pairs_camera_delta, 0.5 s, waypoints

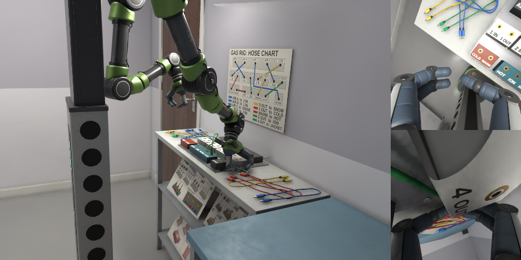R 211 176 1293, 43 87 -23, 87 -34 35, 16, tips 0 -17 129, 12 16 131, -12 16 131. L -101 -118 1581, -15 85 50, 76 42 -49, 16, tips 0 17 129, 12 -16 131, -12 -16 131. Base. Camera 1334, 3 -97 -24

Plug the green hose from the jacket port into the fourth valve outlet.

R: position x=+0 y=+2 z=+0 rotation rx=+0.2 ry=-0.1 rz=-0.3 grip=-9 thumb thumb_x=+0 thumb_y=+5 thumb_z=+1 index index_x=+0 index_y=-5 index_z=+0 middle middle_x=+0 middle_y=-5 middle_z=+0 | L: position x=+0 y=+0 z=-1 rotation rx=-0.2 ry=+0.1 rz=-0.3 grip=+1 thumb thumb_x=+0 thumb_y=+0 thumb_z=+0 index index_x=+0 index_y=+0 index_z=+0 middle middle_x=+0 middle_y=+0 middle_z=+0 | base forward=+0 left=+0 turn_left=+0.0
